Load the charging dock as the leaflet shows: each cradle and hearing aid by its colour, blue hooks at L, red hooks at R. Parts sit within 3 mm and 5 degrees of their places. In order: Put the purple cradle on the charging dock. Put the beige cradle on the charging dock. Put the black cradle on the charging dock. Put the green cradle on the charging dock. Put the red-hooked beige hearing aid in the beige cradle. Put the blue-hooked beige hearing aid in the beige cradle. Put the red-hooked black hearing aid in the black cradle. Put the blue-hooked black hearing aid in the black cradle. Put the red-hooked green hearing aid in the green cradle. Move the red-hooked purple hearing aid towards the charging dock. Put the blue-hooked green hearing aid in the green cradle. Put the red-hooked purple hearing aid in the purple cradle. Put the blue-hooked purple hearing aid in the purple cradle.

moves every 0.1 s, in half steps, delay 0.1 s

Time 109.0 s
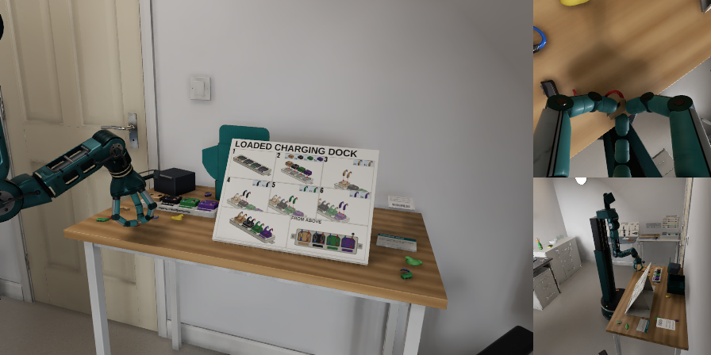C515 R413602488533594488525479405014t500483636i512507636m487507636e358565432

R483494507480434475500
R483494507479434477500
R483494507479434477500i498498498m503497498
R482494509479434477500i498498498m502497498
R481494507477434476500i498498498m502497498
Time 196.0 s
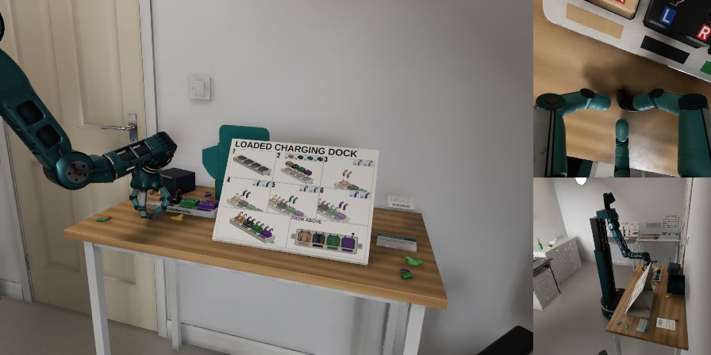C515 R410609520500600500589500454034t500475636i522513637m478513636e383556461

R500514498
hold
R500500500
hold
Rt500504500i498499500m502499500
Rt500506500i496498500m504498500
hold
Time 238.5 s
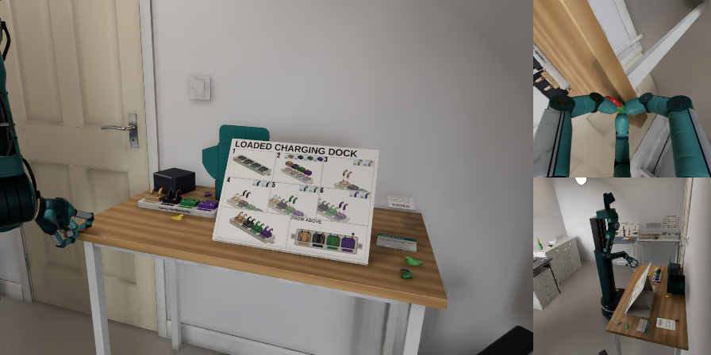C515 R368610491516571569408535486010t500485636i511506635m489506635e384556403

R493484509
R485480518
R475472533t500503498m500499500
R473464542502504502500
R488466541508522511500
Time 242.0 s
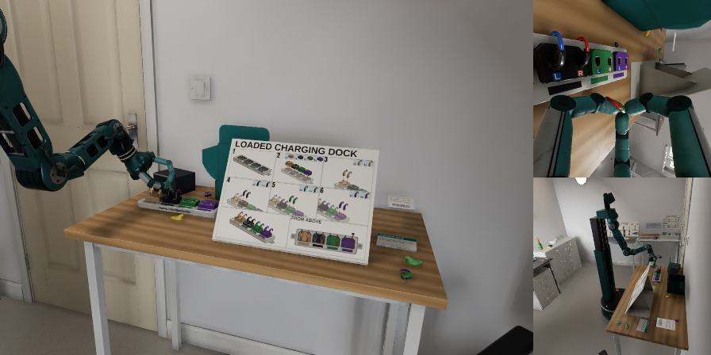C515 R426586531582555488534434432009t500486636i511506635m490506635e366559463

R548504528535556523500i498496498m499498500
R548506528531554523500t500504497i498496498m500498500
R546508527527550522500i498496498m500498500
R543510525523544520500i498496498m500498500
R535510520520538515500i498496498m499498500
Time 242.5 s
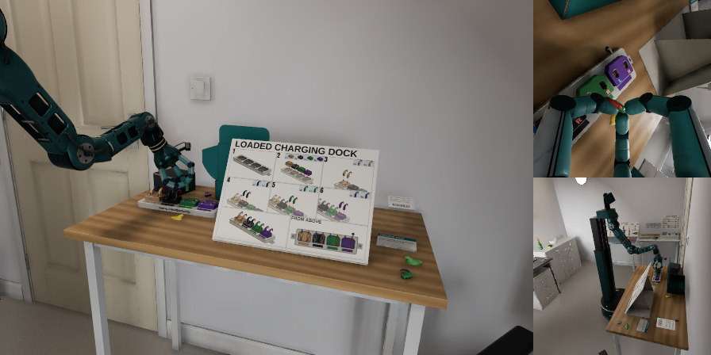C515 R436588537561574471507459409009t500486636i511506635m490506635e377549478

R524514514515526510500i498496498m499498500
R515518508509516507500i498496498m499498500
R508512503i498497499m499498500
R502504500502502500500t500503498i499497499m498499500
R500500500i499497499m498499500
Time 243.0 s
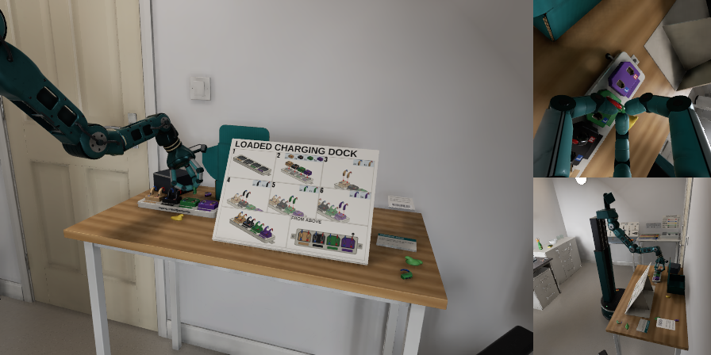C515 R442592541547583468489470405009t500486636i511506635m490506636e384543483

Ri499497499m499499500
R500502500t500501499i499498499m501499499
R500512500502498500500i499498499
R500524500504498501500i499498500
R500526500506498499500i499498500m500499500
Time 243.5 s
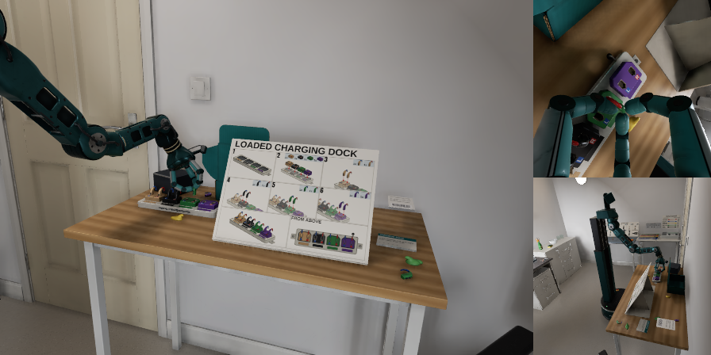C515 R442594541547583469489471405010t500486636i511506636m489506635e384543483

R500520500t500502499i499498499
R500514500i499498499
R500510500i499498499
R500508500i499498499
R500508500i499498499
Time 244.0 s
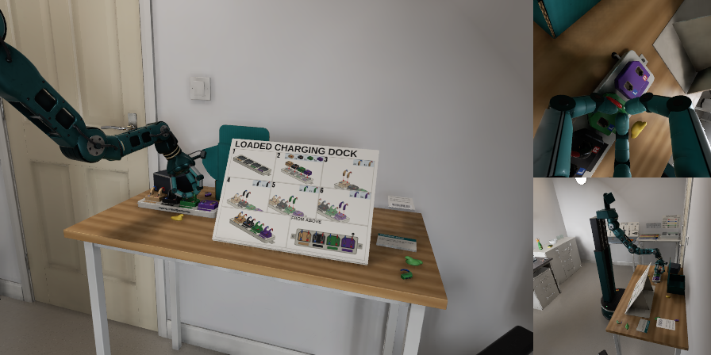C515 R442598541548583472490473404010t500486636i511507636m489506635e383545481

R500508500
R500506500
hold
hold
hold
R500502502498498502500t500501499i499499499
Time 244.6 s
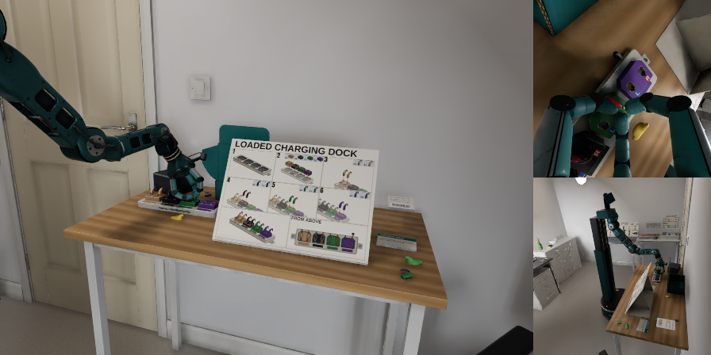C515 R442600541548583472490473404010t500486636i511507636m489506635e383545481

Rt500501500i499500500
R500502502498498500500t500499500i501501500m499501500
R498500502t500498500i502501500m498501500
R498498502t500497500i502501500m497502500
R496494501t500497500i503502500m497502500
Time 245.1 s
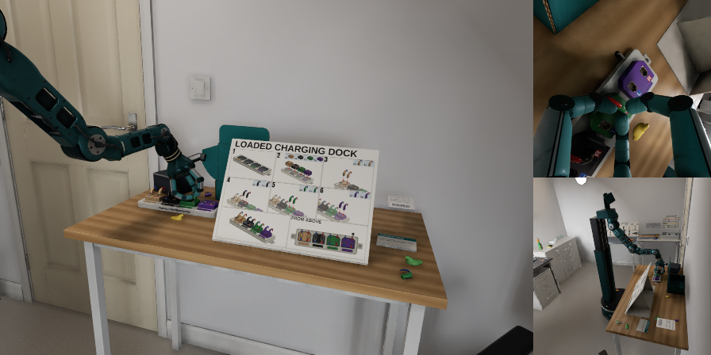C515 R442600541548583471491472404013t500484636i513507636m488507635e383544482

R494488501m497502500
R491482503m498501501
R491472505m498501501
R489464504
R485462504
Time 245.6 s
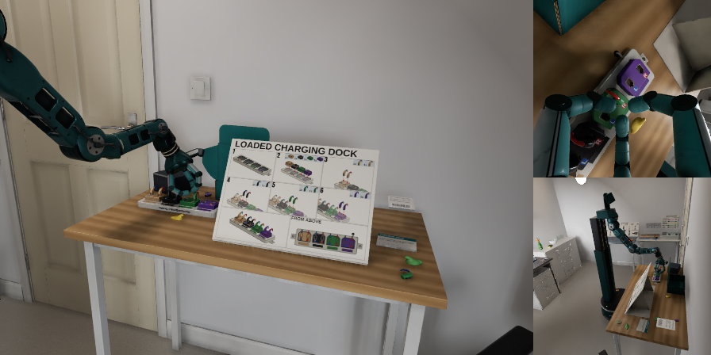C515 R440595542548583471491472404019t500482636i515509636m485509636e383544482

R484466502
R488480500
hold
hold
hold
R502494488501494504500t500497500i503502500m498501500
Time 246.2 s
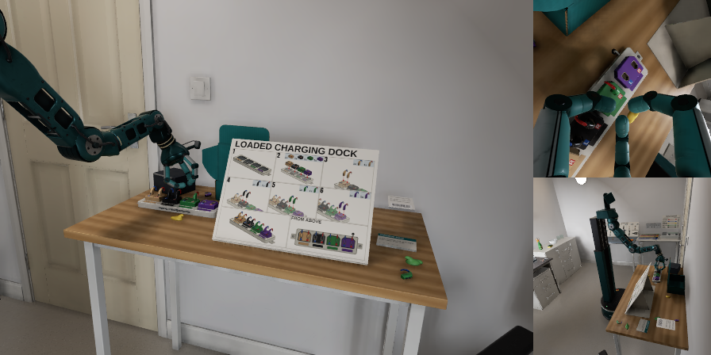C515 R438590542548583471491472404020t500482636i515509636m484509636e381545482

R500486476503486507500t500492500i508504500m493504500
R497480463505478507500t500488501i510506500m490506500
R499474453507470505500
R497468439512458504500t500495500
R495462426514448498500
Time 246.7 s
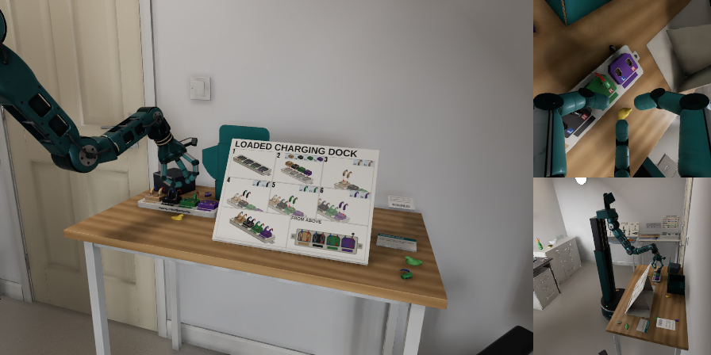C515 R437587537547586480504475403037t500473637i523513636m478513636e381551473

R493460424515442492500
R493460426514444486500
R492464434513452482500
R492470444513460482500
R494478459509468483500
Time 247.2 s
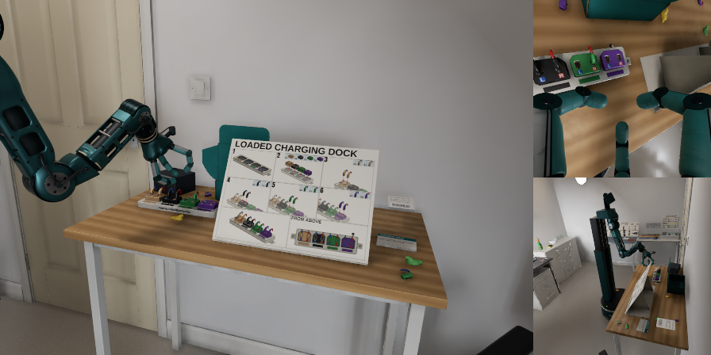C515 R435575518555581519551485415044t500470637i526515636m474515636e375561451

R497482469506476487500
R496490483503488492500
hold
R500500500
hold
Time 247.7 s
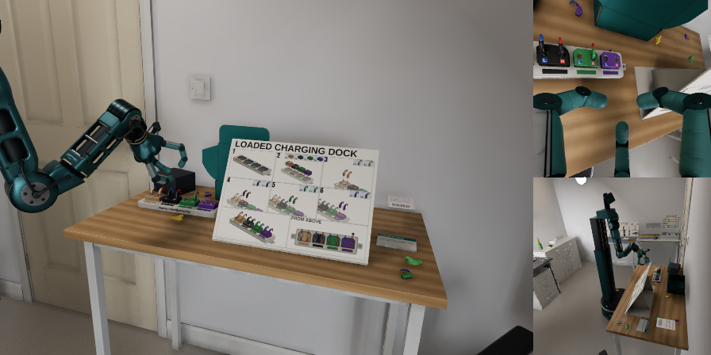C515 R434571511558574534564484425044t500470637i526515636m474515636e371563443

hold
R500494500e500492500
R500482500e500480500
R500468500e500468500
R500458500e502460502
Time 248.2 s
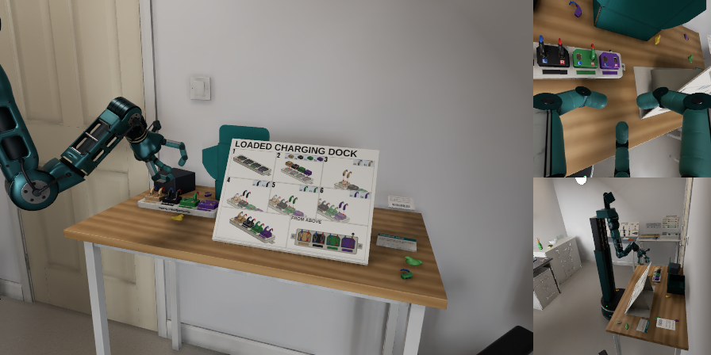C515 R434569511558574534564484425044t500470637i526515636m474515636e371562443

R500446500e505456505
R500446500e505456505
R500454500e502458502
R500462500e498460498
R500462500e498458498
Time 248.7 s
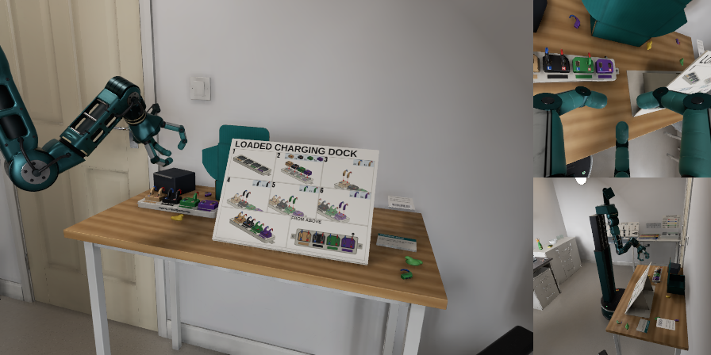C515 R434557511558574534564484425044t500470637i526515636m474515636e372551444

R500460500e500458500
R500458500e500458500
R500458500e500458500
R500458500e500458500
R500458500e500458500
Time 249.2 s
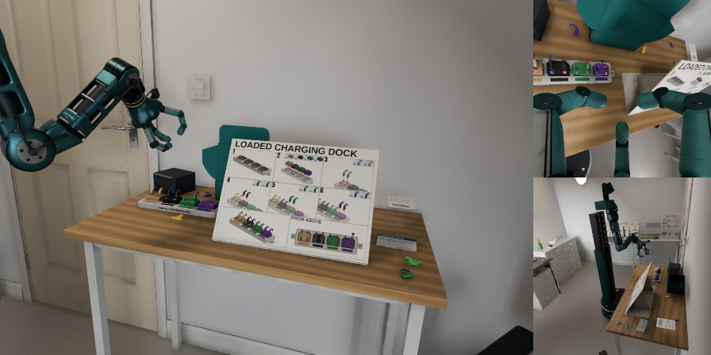C515 R434546511558574534564484425044t500470637i526515636m474515636e372539444

R500458500e500458500
R500458500e500458500
R500466500e496460497
R500478500e495464495
R500492500
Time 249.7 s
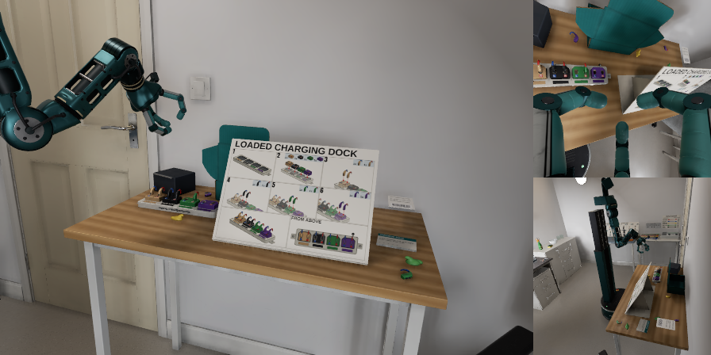C515 R434535511558574534564484425044t500470637i526515636m474515636e372528444

hold
hold
hold
R500498500
hold
B500500495
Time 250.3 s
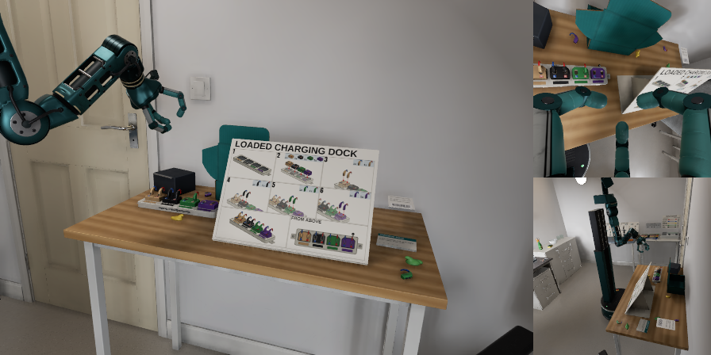C515 R434534511558574534564484425044t500470637i526515636m474515636e371526443

B500500487
B500500476
B500500468
R502500498 B500500459
B500500451
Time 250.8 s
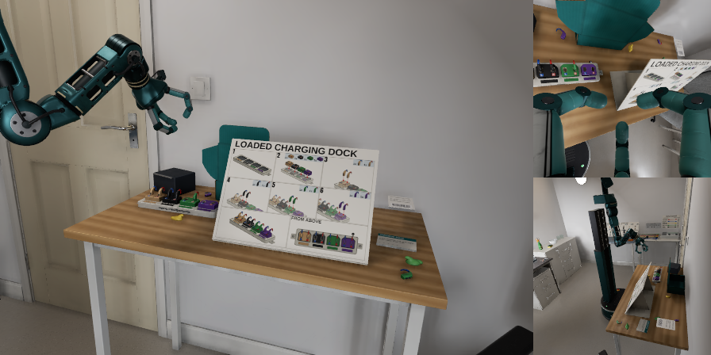C515 R441534505561574529558483420044t500470637i526515636m474515636e373526442

B500500444
B500500438
B500500432
R502500498 B500500427
B500500423
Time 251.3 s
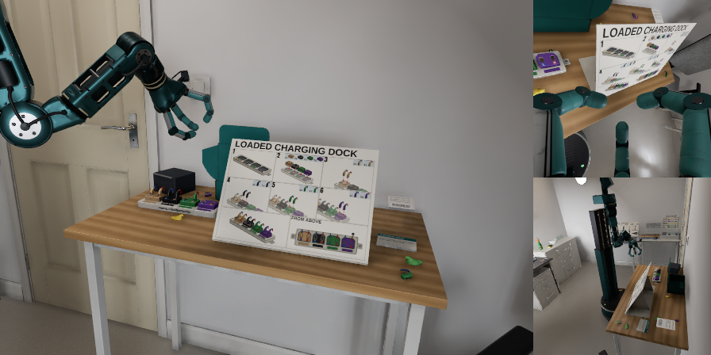C515 R459534483566574515539484409044t500470637i526515636m474515636e378526437

B500500419
B500500417
B500500416
B500500416
B500500417
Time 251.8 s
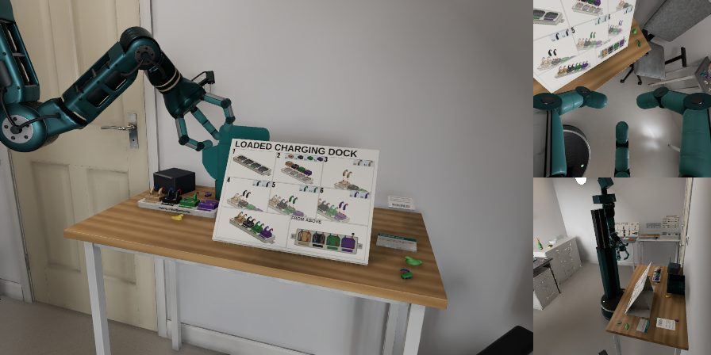C515 R475534447567574495510484402044t500470637i526515636m474515636e384526428

B500500419
B500500421
B500500426
B500500431
B500500437
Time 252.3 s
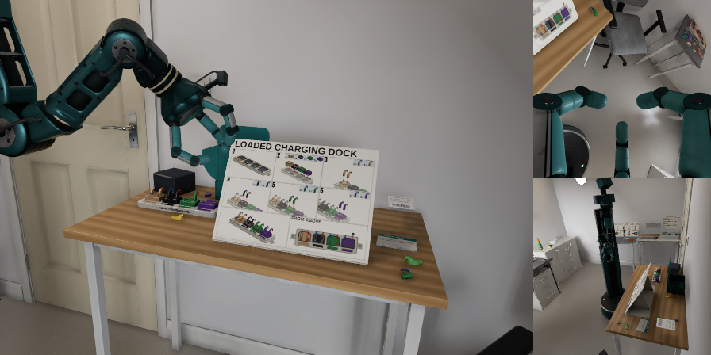C515 R480534410563574476482484403044t500470637i526515636m474515636e387526418

B500500442
R500498503 B500500450
B500500458
B500500466
B500500475
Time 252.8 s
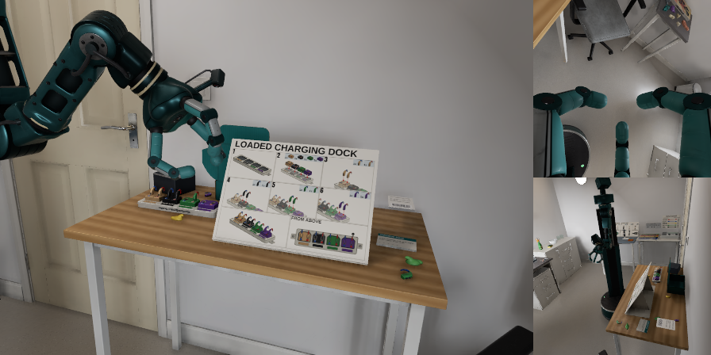C515 R477534388558574465465484408044t500470637i526515636m474515636e387526410

B500500484
R500500503 B500500493
B503500498
B510500500
B519500501
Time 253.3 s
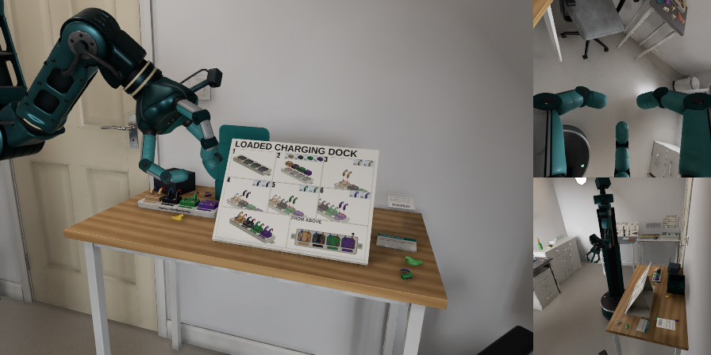C515 R476533381556574462460484410044t500470637i526515636m474515636e388526409

B527500501
B534500501
B541500500
B548500500
B554500500
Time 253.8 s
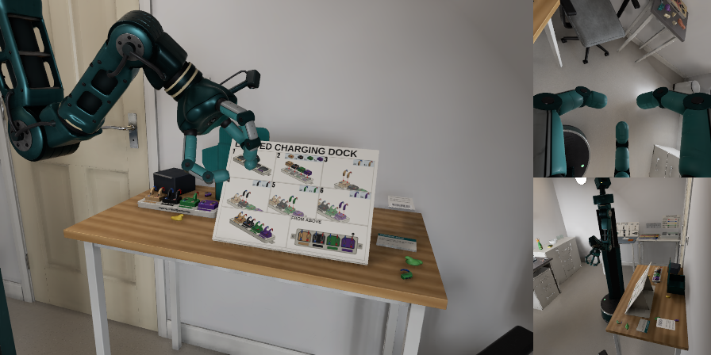C515 R494534383556574462460484410044t500470637i526515636m474515636e402526410

B559500500
B564500499
B568500499
B571500499
B572500499
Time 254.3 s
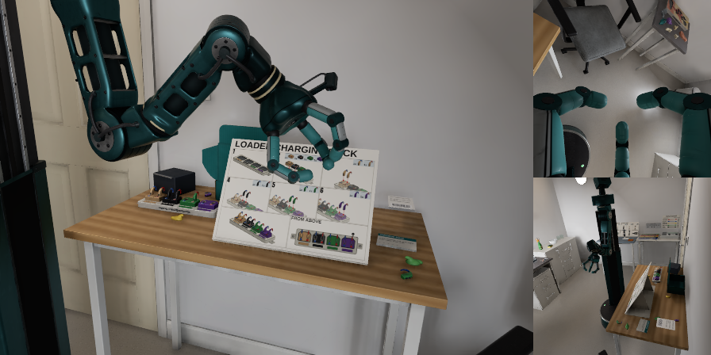C515 R527534387556574462460484410044t500470637i526515636m474515636e434526414

B573500499
B573500499
B572500499
B570500499
B567500500
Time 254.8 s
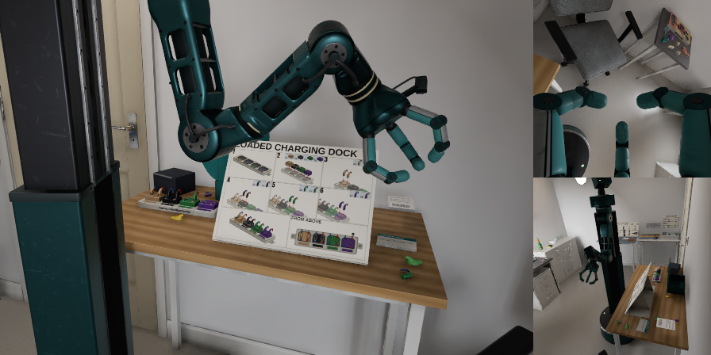C515 R565534390555574462460483410044t500470637i526515636m474515636e473526418

B564500500
B559500500
B554500499
B548500499
B541500499
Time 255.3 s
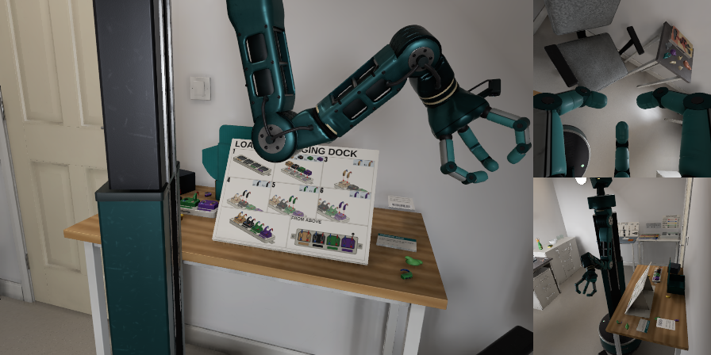C515 R595534393555574462460483410044t500470637i526515636m474515636e506526421

B533500500
B526500500
B518500500
B511500500
B504500502
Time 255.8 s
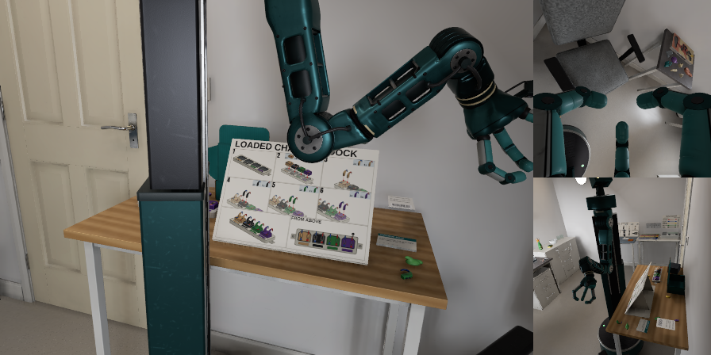C515 R612534395555574461459483410044t500470637i526515636m474515636e522526423

B501500507
B501500516
B503500526
R503502502 B504500534
R505502504 B505500542
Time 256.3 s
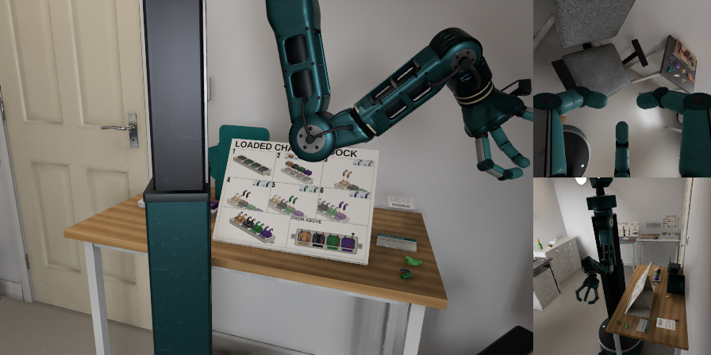C515 R614533402557574465464484408044t500470637i526515636m474515636e524526424

B506500550
R499500502500498500500 B507500558
B508500564
R499500501 B509500570
B509500575
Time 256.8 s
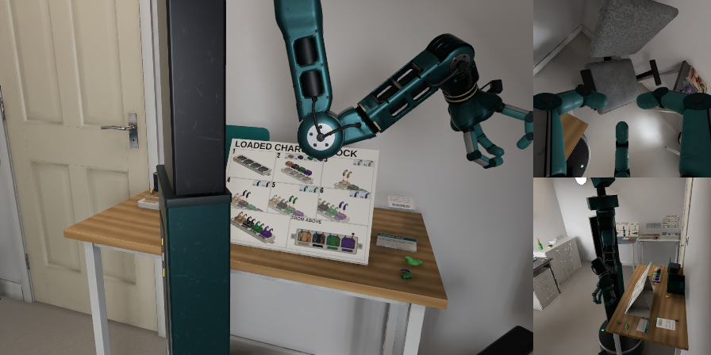C515 R620534429564574478485484403044t500470637i526515636m474515636e527526432

B510500579
B510501581
B510501584
R498498501 B510501586
B511501585
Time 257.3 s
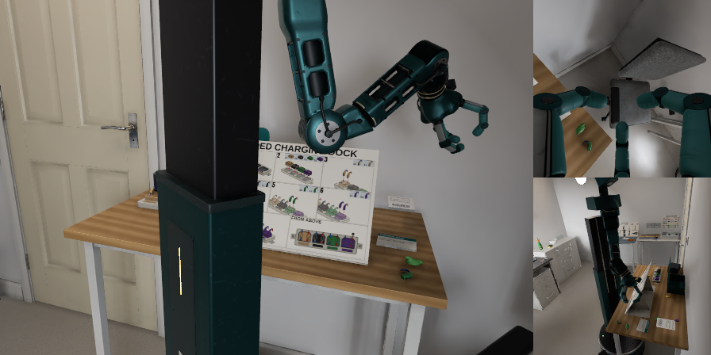C515 R619534469567574497514484402044t500470637i526515636m474515636e529526444

B511501584
B510501582
B510501579
B509501575
B509500570
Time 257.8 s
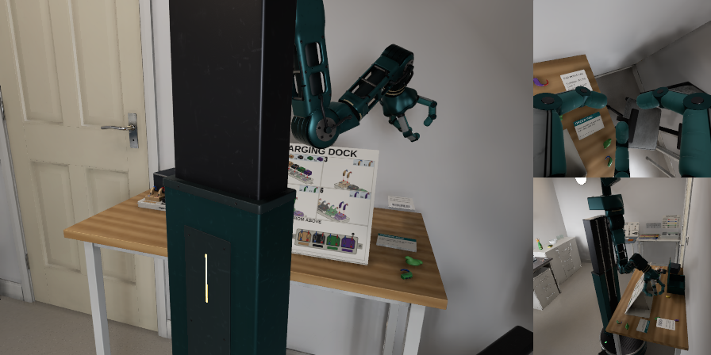C515 R606534508565574517542484411044t500470637i526515636m474515636e528526458

B508500564
B507500557
B506500551
R502500498 B506500543
B505500534
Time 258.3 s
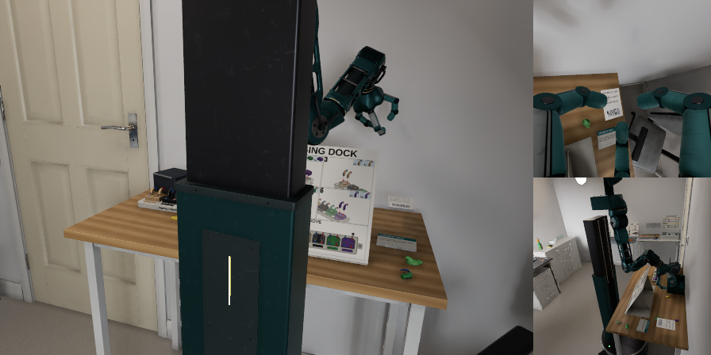C515 R589534532560574531560483422044t500470637i526515636m474515636e524526467

B503500525
B502500517
R501500496500502500500
hold
hold
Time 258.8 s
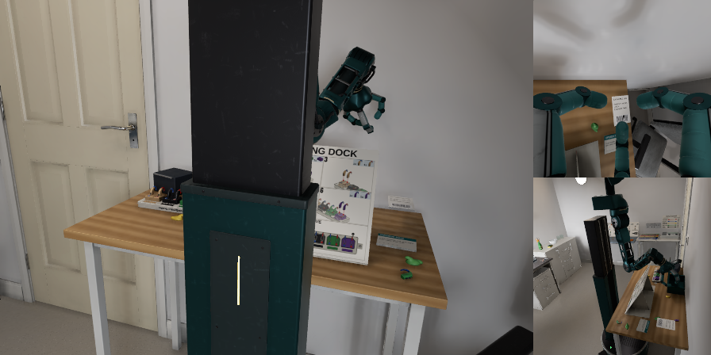C515 R583534539558574534565483426044t500470637i526515636m474515636e522526470

hold
hold
hold
R497516504495492507500
R492534509490484514500
R492552513486478522500
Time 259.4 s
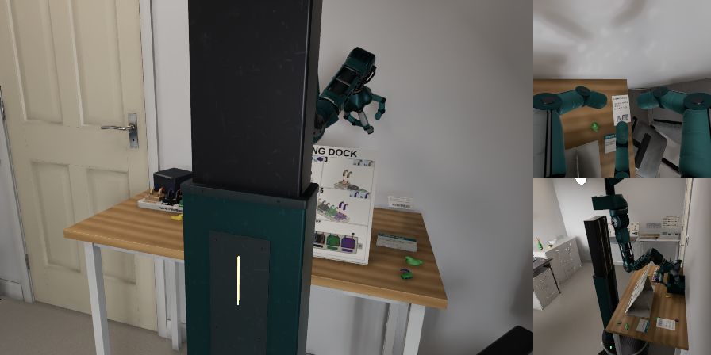C515 R583535539556576534567484427044t500470637i526515636m474515636e522526470

R490564514483472528500
R487576518482466536500
R483584519483460542500
R479582517487460542500
R475578514491464543500
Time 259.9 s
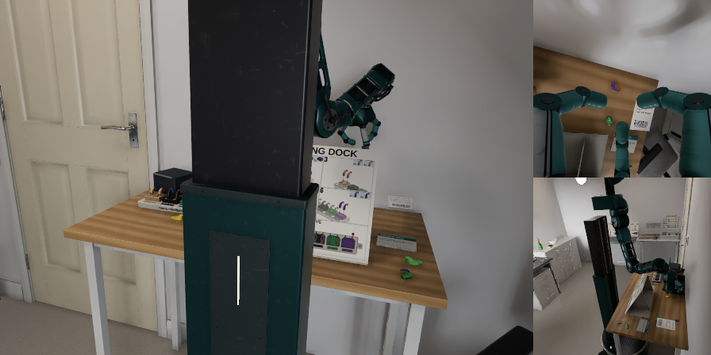C515 R579554543523592533587497451044t500470637i526515636m474515636e532523477

R466576513495468542500
R453572513498470538500
R429568515493468531500
R406564519488466524500
R389554520485468516500
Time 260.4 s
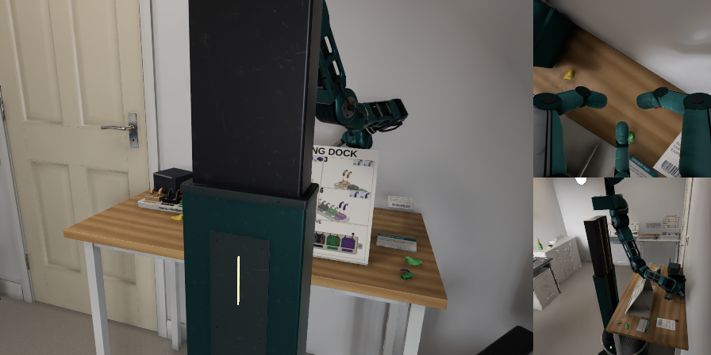C515 R569572547483594530594525476044t500470637i526515636m474515636e544515486

R383542523484474510500
R382532527487480504500
R385528532492484501500
R393524535495488495500
R405522537496494489500
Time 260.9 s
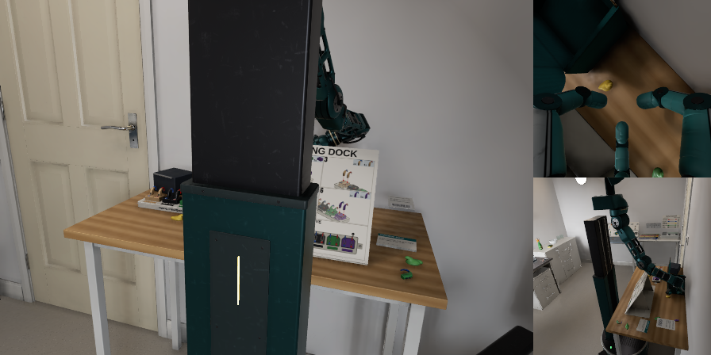C515 R536585554467594511594534497044t500470637i526515636m474515636e536514497

R422520534495498483500
R433516527495500481500
R448510522497502481500
R461506516499502484500
R480504509
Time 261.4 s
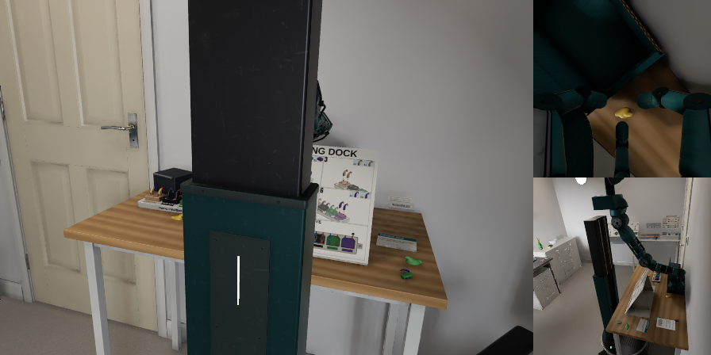C515 R516590563481598505598519498044t500470637i526515636m474515636e524516500

R493502503500500498500
hold
R502500500500500500500
hold
R500510500
